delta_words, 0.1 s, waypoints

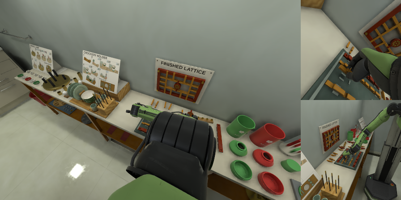R -18 745 499, 21 98 -7, 40 -2 92, 7, tips 15 35 124, 23 57 126, 6 57 125, -10 37 62. Base. Head -65 48. Camera 818, 0 74 67, 100 0 0

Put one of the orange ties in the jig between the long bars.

R down 17 tipaway 0 close 7t502520492i498490496m499490495r500500500 B500500500 E501500
